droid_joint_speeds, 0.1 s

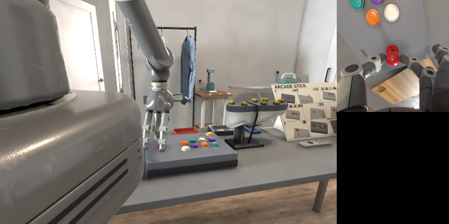R joints -31 46 -27 109 25 39 143, 564 80 115, 0 -1 -100, -99 -13 0, 28, tips 0 -27 175, 30 95 176, 0 24 178, -30 95 176. Torso joints 850. Base. Camera 10 -178 377, 89 37 -27, 38 -93 -2

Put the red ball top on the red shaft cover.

[0.00, 0.00, 0.00, 0.00, 0.00, 0.00, 0.00, 0.79, 0.000, -0.112, 0.026, 0.000, 0.000, 0.000, 0.000, 0.153, 0.041, 0.000, 0.000, 0.000, 0.000, 0.000, 0.000, 0.00]
